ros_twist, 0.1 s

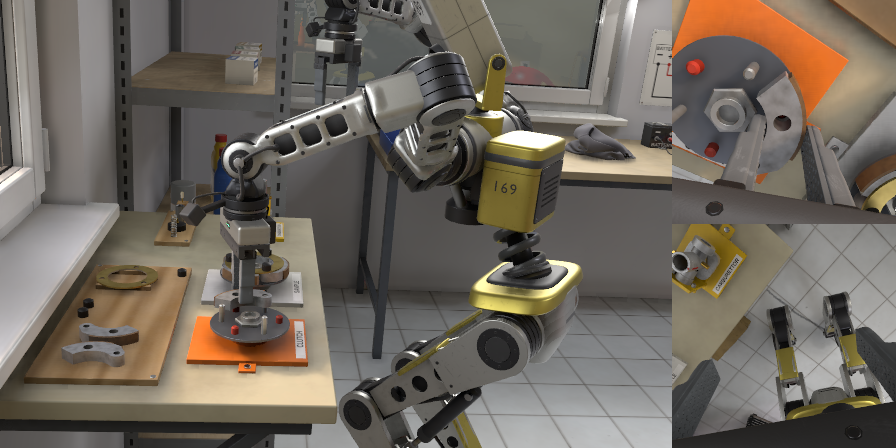R 337 60 284, 0 0 -100, 0 -100 0, 110. L 157 572 56, 0 0 -100, 82 -57 1, 30. Base. Camera -496 1371 502, 50 -81 -31, -84 -54 7

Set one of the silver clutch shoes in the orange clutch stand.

right_twist: {linear: {x: 0.000, y: 0.000, z: 0.000}, angular: {x: 0.00, y: 0.00, z: 0.00}}
right_gripper: {position: 0.110}
left_twist: {linear: {x: -0.002, y: -0.004, z: -0.025}, angular: {x: 0.00, y: 0.00, z: 0.00}}
left_gripper: {position: 0.000}
cmd_vel: {linear: {x: 0.000, y: 0.000}, angular: {z: 0.00}}
